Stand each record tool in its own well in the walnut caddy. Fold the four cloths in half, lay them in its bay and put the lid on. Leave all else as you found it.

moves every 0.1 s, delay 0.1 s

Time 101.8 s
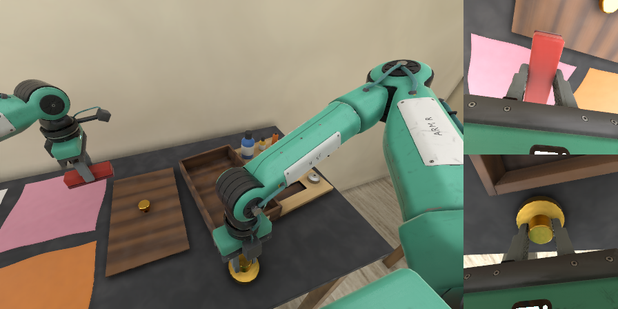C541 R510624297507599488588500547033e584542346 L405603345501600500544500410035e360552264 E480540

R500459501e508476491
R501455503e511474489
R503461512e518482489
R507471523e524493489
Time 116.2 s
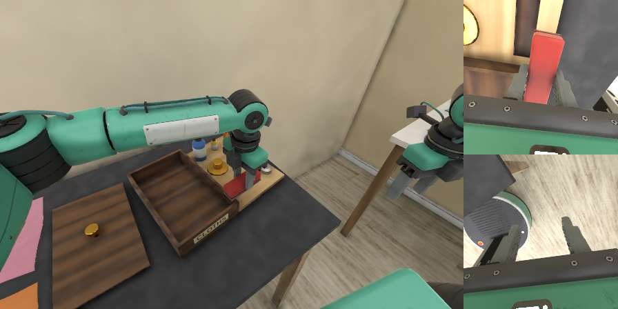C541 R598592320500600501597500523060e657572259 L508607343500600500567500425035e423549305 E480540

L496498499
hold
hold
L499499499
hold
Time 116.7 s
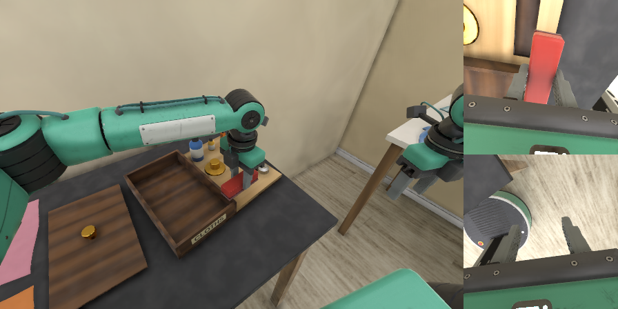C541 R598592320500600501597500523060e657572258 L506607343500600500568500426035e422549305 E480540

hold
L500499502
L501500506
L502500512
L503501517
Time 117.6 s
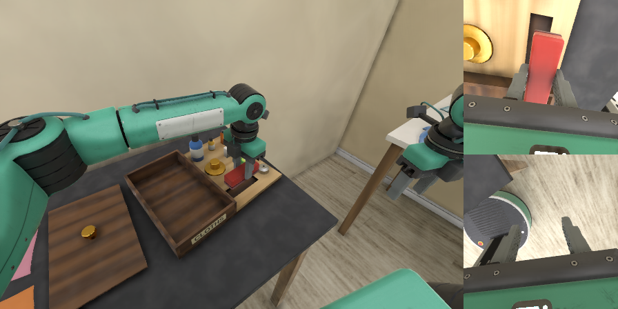C541 R598592320500600501597500522060e657572258 L508608354500600499568499426035e429551306 E480540

L501514506
L500516501
L499516499
L499514499e501507500
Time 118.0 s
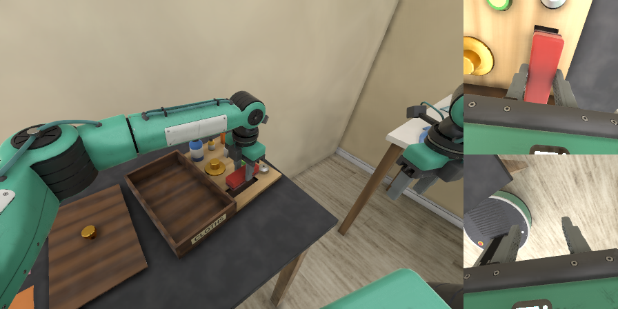C541 R598592320500600501597500523060e657572258 L509615357500600500568500426035e431555307 E480540

L499511499e502503500
L500508499
L500505499
L500502499
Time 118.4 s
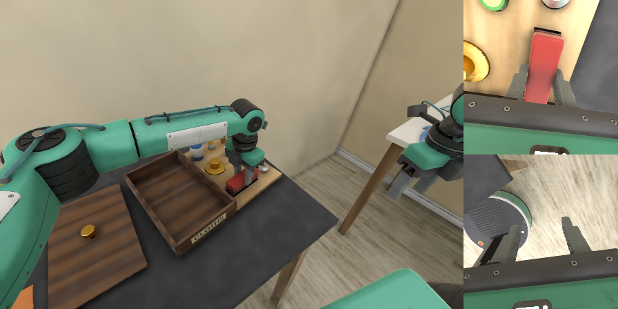C541 R598591320500600501597500523060e657572258 L509619357500600500568500426035e432556307 E480540

hold
L499499498
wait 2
L500499499
L500500499
L500501498
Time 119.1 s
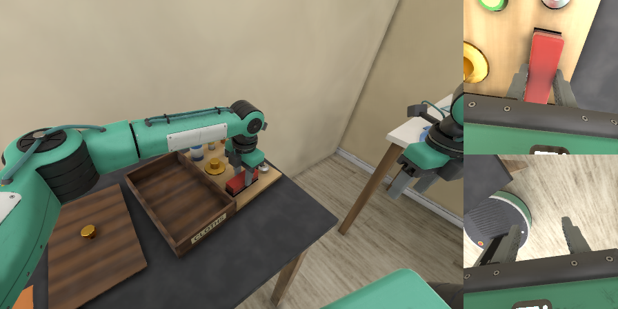C541 R598591320500600501597500523060e657572259 L509620357500600500568500426035e432556307 E480540

L499502498
L499502499
L499502499
L500502499
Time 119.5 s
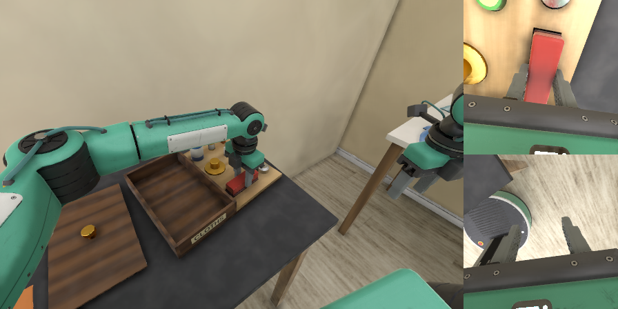C541 R598591320500600501597500522060e657572259 L509621357500600500568500426035e432557307 E480540

L500502499
L500502499
hold
L499500498
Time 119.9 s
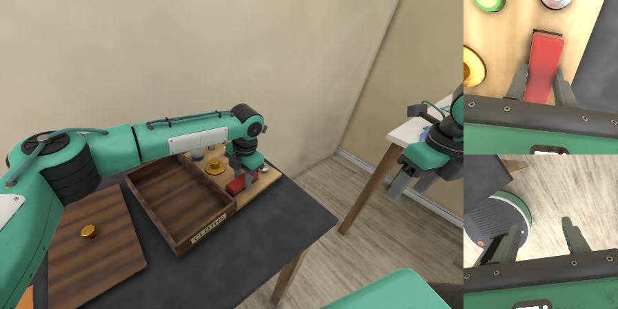C541 R598591320500600501597500523060e657572259 L509622357500600500568500426035e432558307 E480540

hold
hold
hold
L500500499
L500501499
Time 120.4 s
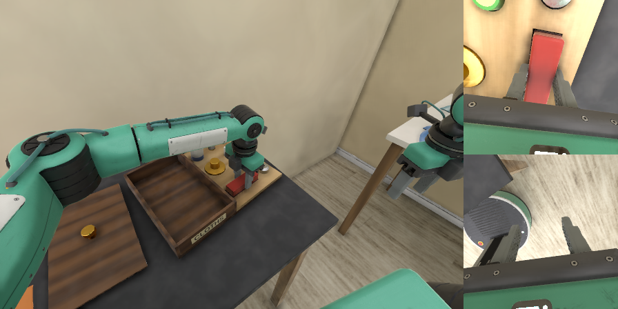C541 R598591320500600501597500523060e657572259 L509623357500600500568500426035e432558307 E480540

L499502499
L499502499
hold
hold
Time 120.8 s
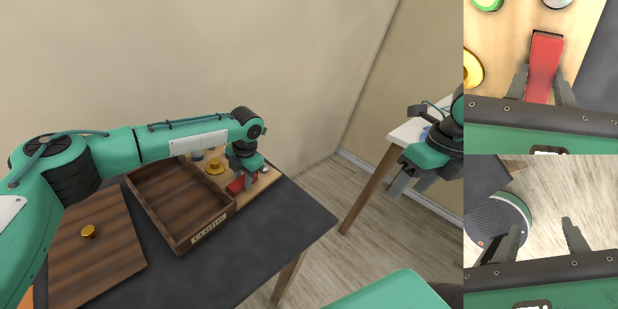C541 R598591320500600501597500522060e657572259 L509624357500600499568500426035e432559307 E480540

L500500499500501499515
hold
L500500499501500500500
hold
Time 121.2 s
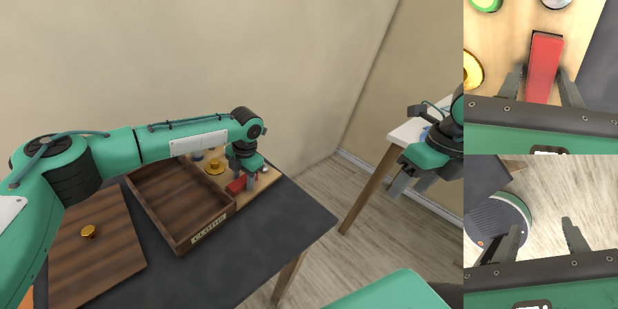C541 R598591320500600501597500523060e657572259 L509624357500600499567499426050e432559307 E480540

hold
hold
hold
L499495499
L499490499
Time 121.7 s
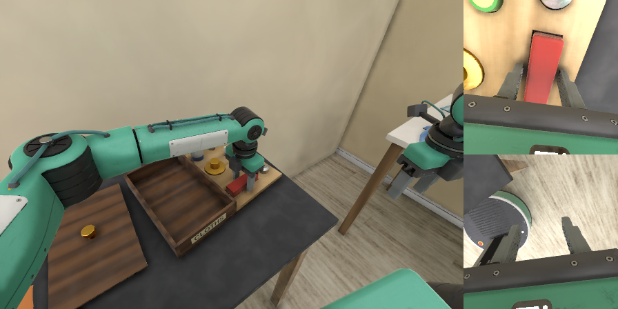C541 R598591320500600501597500523060e657572259 L509624357500600500567500426050e432559307 E480540

L499482498
L499475498
L498468499
L496464498500499500500e499480499
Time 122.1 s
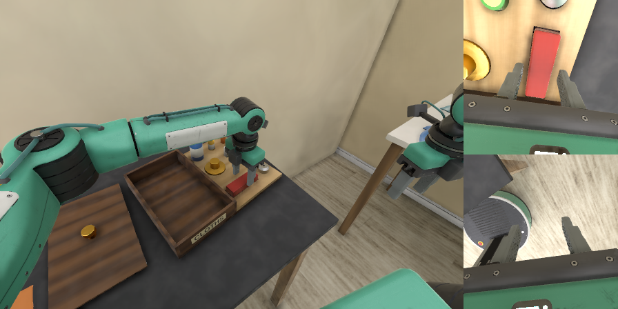C541 R598591320500600501597500523060e657572259 L509616357500600500567500426050e431556307 E480540

L489467495500496500500e492479498
L482474492500493500500
L474484490500488499500
L467492489500485499500
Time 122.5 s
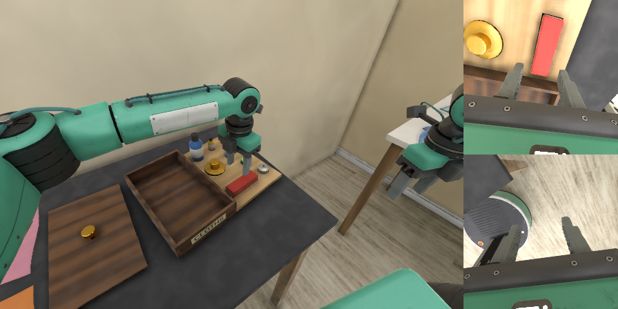C541 R598591320500600501597500523060e657572258 L504604355500600500572500431050e427549306 E480540

R495499499 L463498487499483500500
R490499500500499500500e500491507 L462500485499483500500
R482500501500498500500e500484513 L462500485500483500500
R474500502500498500500e499481520 L462500486500483500503e464496486
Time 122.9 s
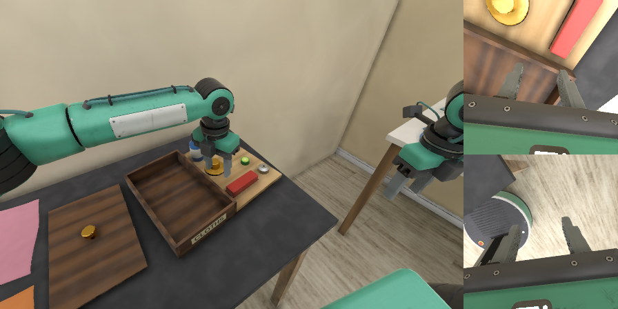C541 R595592321500600500597500523060e657570260 L489604350500600500587500451050e412548302 E480540

R465501503500497500500 L462500486500483500500e467496486
R458501504500496500500 L462500486499484500500e466498484
R453502504500495500500 L462500486499484500500e467500483
R451501504500495500497 L462500486500483500500e468499482
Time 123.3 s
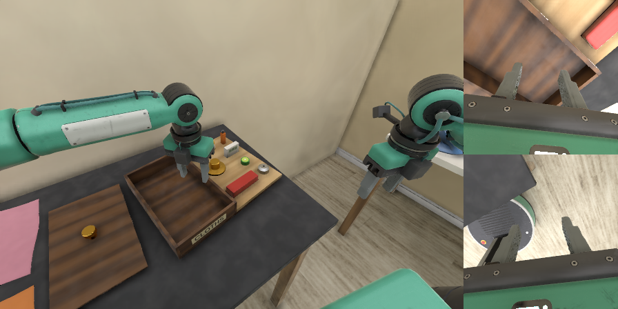C541 R580592322500600500596500528060e656563272 L473604344501600500596500473053e397546296 E480540

R451501504500495500500 L462500485500483500500e469500481
R451501504500495501500 L462500485500483500500e469500479
R451501504500495501500 L461500486499483500500e470501478
R451501505500495500500 L462500486499483500500e471501477
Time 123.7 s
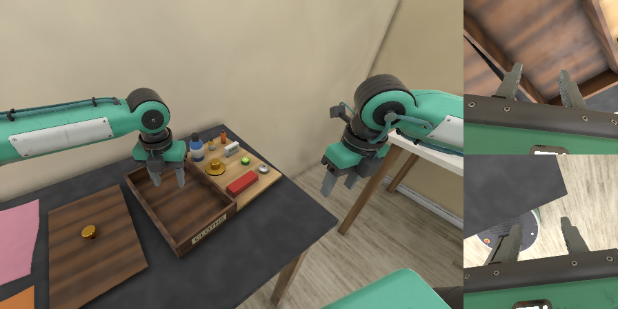C541 R560593325500600500594500535057e648556295 L458605338500600501600500498053e383546287 E480540

R451501505500496500500 L462500486500484500500e472501476
R451502504500496500500 L462500486500484500500e474499475
R452502502500495501500 L462499486500483500500
R453502499500495501500 L462499486500483500503
